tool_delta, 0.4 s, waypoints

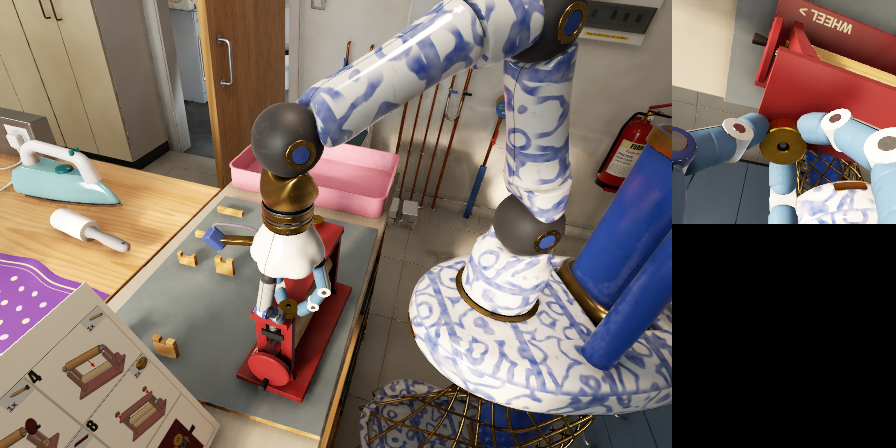R -34 421 364, 0 100 0, 51 0 86, 21, tips 0 -19 146, 16 9 146, -16 9 146. Base. Camera 621, 5 60 80, 100 -8 0

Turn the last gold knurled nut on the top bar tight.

R500501499500500505503t500499500i502501500m498501500 B500500500
